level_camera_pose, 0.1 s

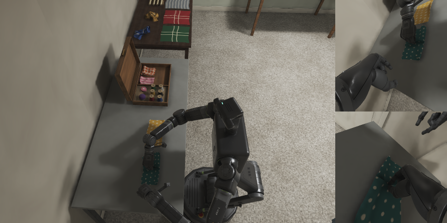R -135 1521 707, 1 100 1, -9 1 -100, 0, tips 13 42 122, 16 54 124, 7 45 62, -10 43 55, -22 42 51. L -140 1385 475, 1 100 1, 66 0 -76, 22, tips 15 -21 124, 15 -73 125, 6 -43 74, -10 -40 66, -21 -39 60. Base. Camera 2336, -1 78 62, 100 2 0
R466880427501600501491501400000t500500500i500500500m500500500r500500500l500500500 L465846369501600501566500424022t500500500i500500500m500500500r500500500l500500500 B500500500

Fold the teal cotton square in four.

R466881427t506521490i504479490m500499500l500500501 Lt500501500i499500500
